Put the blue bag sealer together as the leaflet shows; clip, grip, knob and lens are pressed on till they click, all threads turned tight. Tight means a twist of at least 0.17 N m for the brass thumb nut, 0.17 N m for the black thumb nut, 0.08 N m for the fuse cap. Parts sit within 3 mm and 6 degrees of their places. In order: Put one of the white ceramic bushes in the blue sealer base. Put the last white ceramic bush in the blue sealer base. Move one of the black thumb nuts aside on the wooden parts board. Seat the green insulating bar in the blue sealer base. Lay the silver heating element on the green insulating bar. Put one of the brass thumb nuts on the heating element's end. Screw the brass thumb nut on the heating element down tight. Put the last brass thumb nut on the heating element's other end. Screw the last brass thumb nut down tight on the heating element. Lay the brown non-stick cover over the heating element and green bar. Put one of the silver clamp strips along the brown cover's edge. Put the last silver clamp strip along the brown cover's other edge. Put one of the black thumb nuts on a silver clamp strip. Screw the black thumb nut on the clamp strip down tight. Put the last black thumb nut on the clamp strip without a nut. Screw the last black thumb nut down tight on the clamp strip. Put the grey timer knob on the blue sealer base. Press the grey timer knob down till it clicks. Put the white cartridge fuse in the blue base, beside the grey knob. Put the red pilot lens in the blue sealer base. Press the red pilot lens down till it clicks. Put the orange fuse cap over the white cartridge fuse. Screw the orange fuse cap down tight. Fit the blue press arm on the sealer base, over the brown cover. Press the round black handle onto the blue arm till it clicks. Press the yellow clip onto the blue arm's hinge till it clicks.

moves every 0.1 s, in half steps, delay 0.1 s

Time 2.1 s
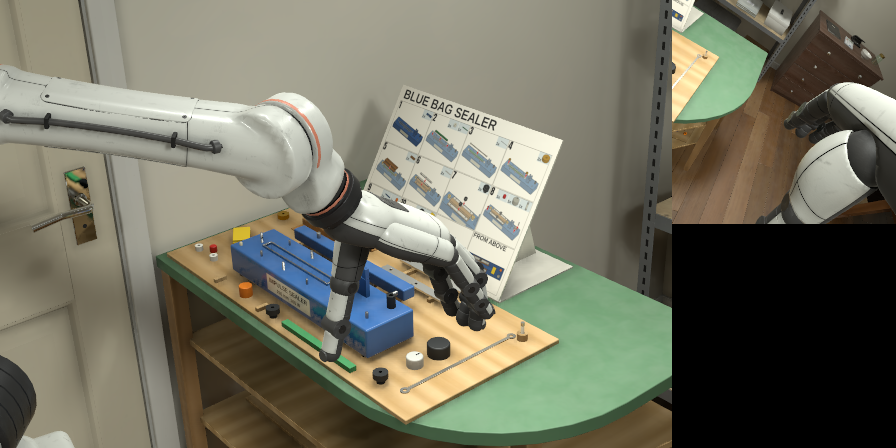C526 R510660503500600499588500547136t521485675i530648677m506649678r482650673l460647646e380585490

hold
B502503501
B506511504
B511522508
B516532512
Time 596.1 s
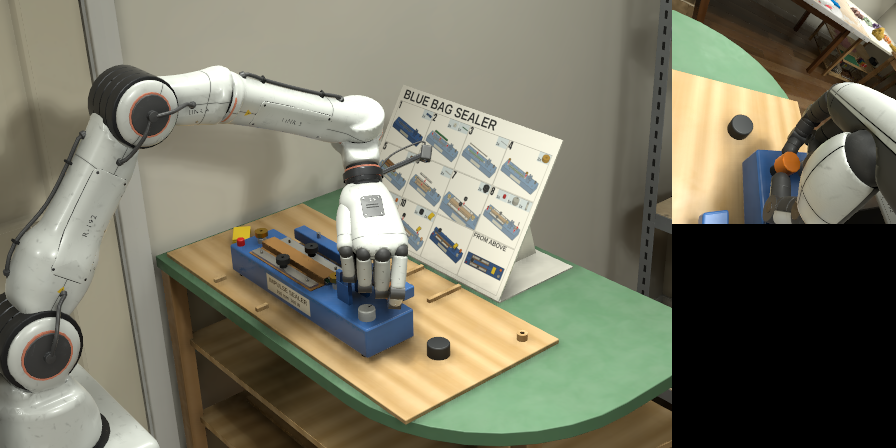C526 R510721621500600498515498401011t524544654i525588656m509563593r486559584l469558575e424622595

Rt488502500i512498500m500500503r500500503l501500503
Rt486505500i514494500m500500503
Rt490506500i509494500r500500502l500500502
Rt497506500i503494500m500500502r500500502
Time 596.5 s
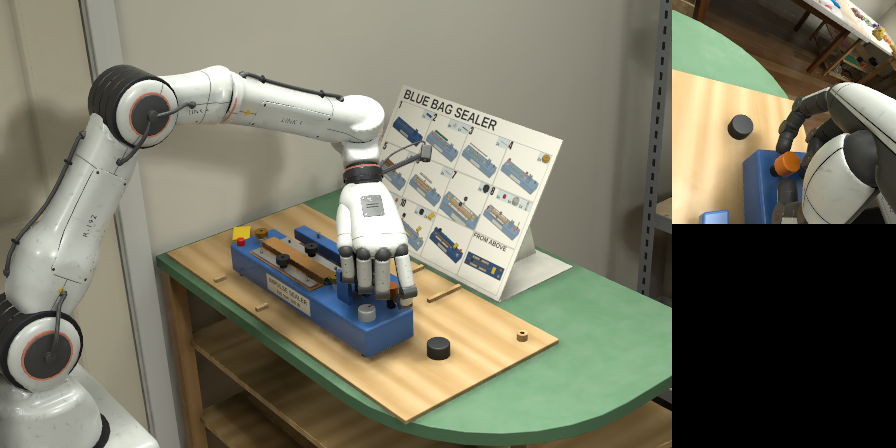C526 R510721621500600498515498401011t512543654i538589657m509563598r486558588l469557579e424622595

Rt502508499i497494499
Rt504508498i496493498m500500501l501500501
Rt504505499i496495499m500500501r500500501
Rt504503499i497497498
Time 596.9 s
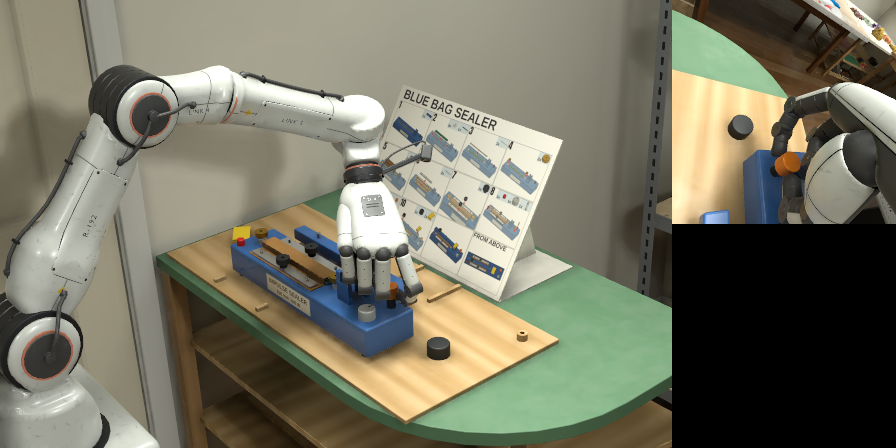C526 R510721622500600498515498401001t511550654i539582656m509563600r486558589l469557580e424622595

Rt505502499i496498498m500500501
Rt506501499i495499498r500500501
Rt508501499i494499499
Rt509501498i493498498m500500501l500500501
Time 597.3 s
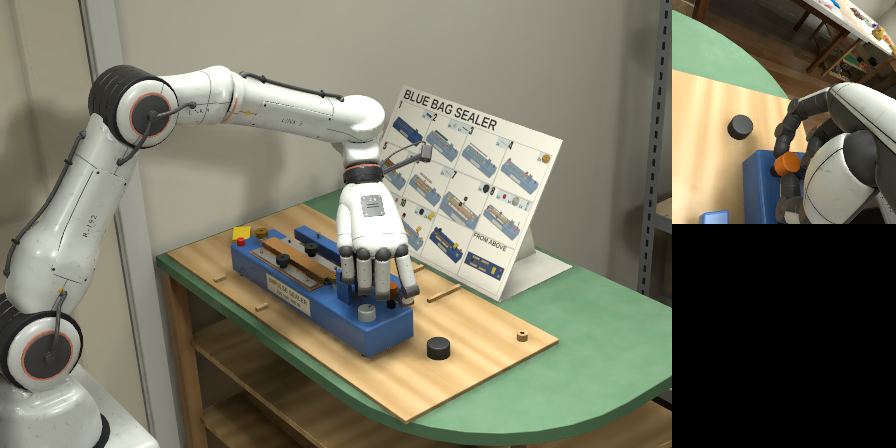C526 R510721621500600498515498401004t515548654i535584657m509563601r486558591l470557581e424622595

Rt509502498i493498498
Rt508503498i494497498
Rt506504498
Rt503499500i499501500
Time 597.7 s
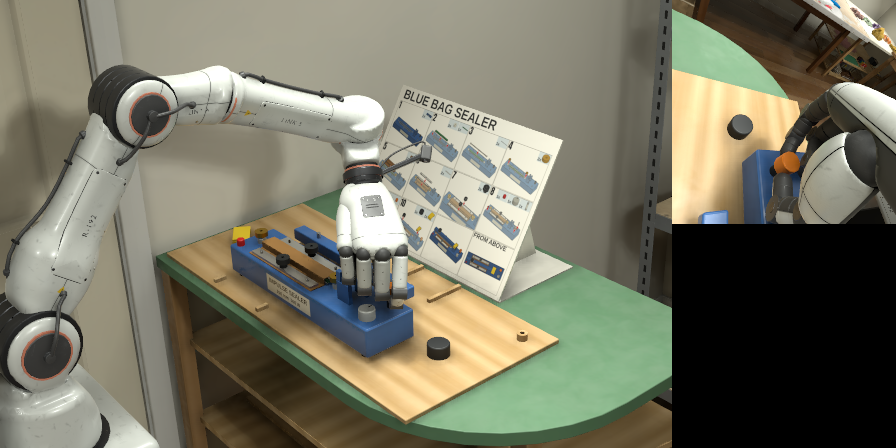C526 R510721621500600498515498401008t523545654i526587657m509563602r486558591l469557582e424622595

Rt502496500i500504500
Rt501495500i500505500
Rt496496500i503503500
Rt488500500i509500500
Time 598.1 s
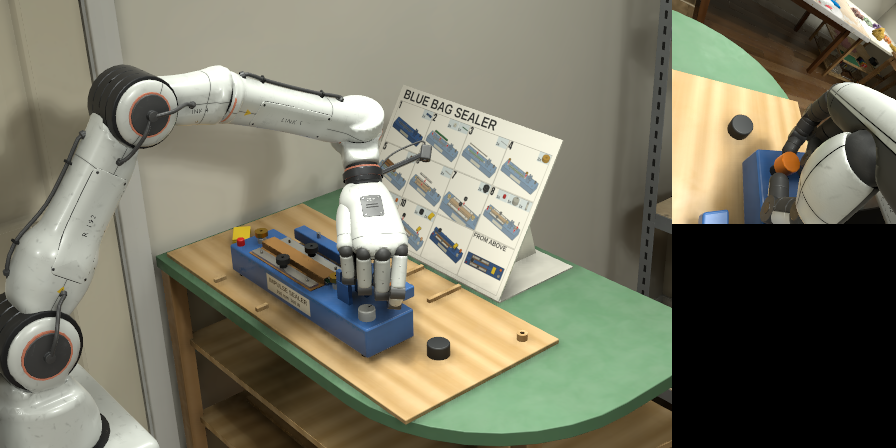C526 R510721622500600498515498401015t526541654i525591657m509563602r486558591l469557582e424622595

Rt484504500i514496500
Rt486506500i513494500
Rt493507500i506493500
Rt500507500i499493499
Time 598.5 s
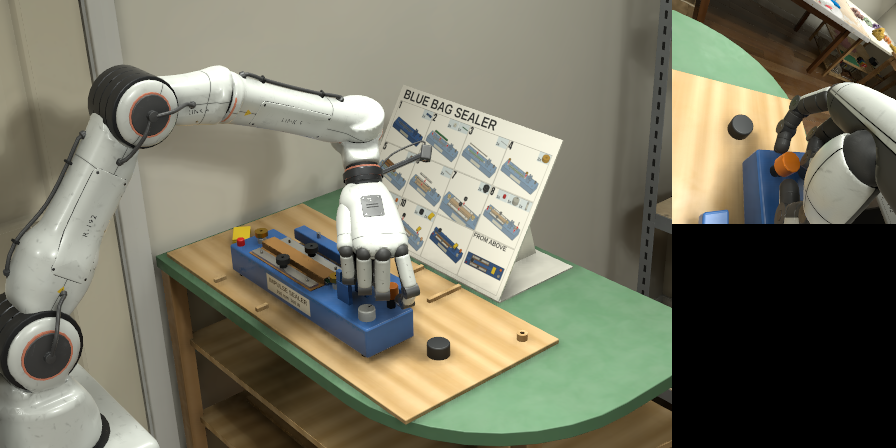C526 R510721621500600498515498401010t510544654i539588657m509563602r486558591l469557582e424622595

Rt504508498i496493498
Rt505506498i496495498
Rt504504499
Rt504503499i496498499
